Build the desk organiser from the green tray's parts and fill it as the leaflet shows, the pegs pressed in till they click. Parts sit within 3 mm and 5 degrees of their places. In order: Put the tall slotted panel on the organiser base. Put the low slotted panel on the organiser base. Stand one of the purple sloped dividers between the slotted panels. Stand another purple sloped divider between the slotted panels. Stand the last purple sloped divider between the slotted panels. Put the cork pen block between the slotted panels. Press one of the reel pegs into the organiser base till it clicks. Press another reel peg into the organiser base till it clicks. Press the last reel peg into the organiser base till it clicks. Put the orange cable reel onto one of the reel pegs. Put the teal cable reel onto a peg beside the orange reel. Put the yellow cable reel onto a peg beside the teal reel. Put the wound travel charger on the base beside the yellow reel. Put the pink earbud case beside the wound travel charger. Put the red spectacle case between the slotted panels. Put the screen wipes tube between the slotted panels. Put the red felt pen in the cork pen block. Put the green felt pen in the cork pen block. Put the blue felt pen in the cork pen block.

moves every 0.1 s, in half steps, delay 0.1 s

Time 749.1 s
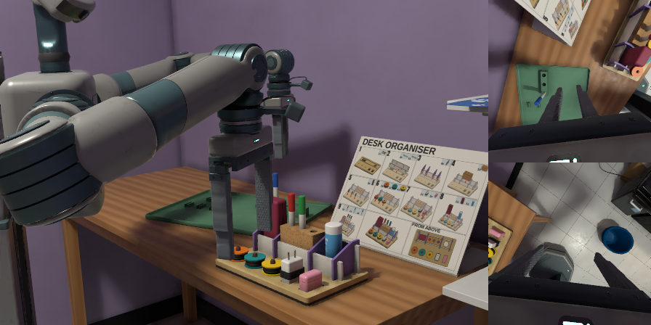C510 R497573473500600500457500410128e443529412 L521579678500600499466499406035e447516720

L483530632
L483530618
L485532604e470516518
L488532586
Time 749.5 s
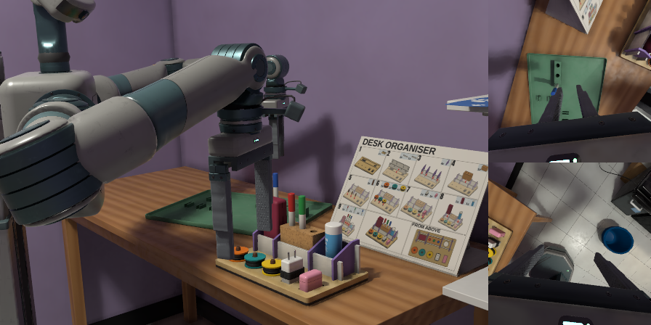C510 R497573473500600500457500410128e443529412 L519584698500600499466499406035e438520726

L490534570
L492536550
L495538534
L496536522
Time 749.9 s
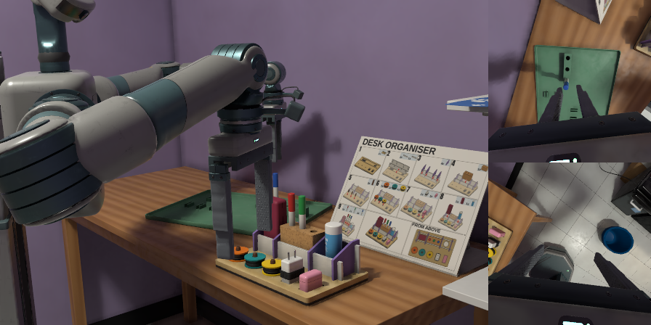C510 R497573473500600500457500410128e443529412 L518589710500600499466499406035e435522728

L497530512
L496520505
L498512501
hold
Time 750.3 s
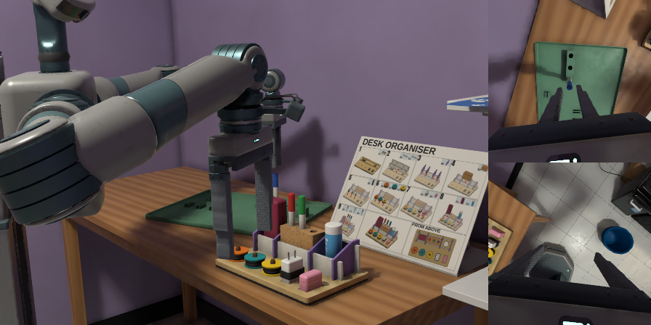C510 R497573473500600500457500410128e443529412 L518594713500600499466499406035e434525729

hold
hold
L498510499
L498524499
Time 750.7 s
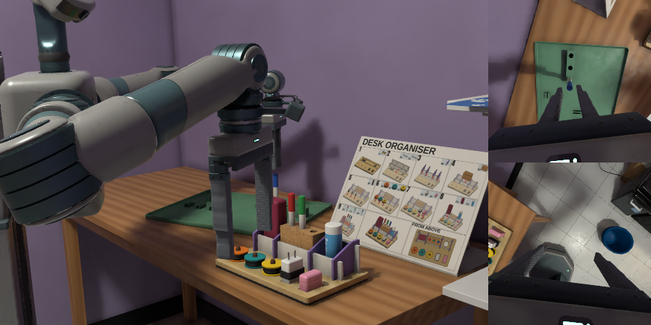C510 R497573473500600500457500410128e443529412 L518595713500600500466500406035e434525729

L498546499
L498558499
L498560499
L500548500
